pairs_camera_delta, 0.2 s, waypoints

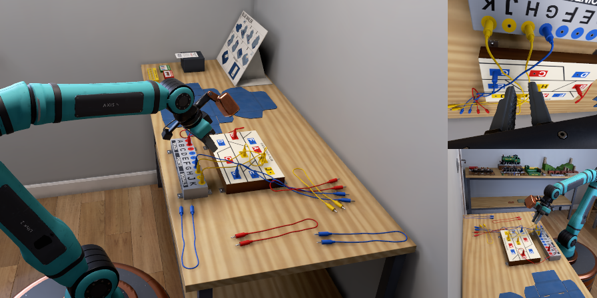R -40 -9 1323, 42 60 68, -56 -42 71, 18. Camera 1604, 1 -86 -51

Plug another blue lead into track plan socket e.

position x=+50 y=+4 z=-11 rotation rx=-4.4 ry=-17.0 rz=-4.7
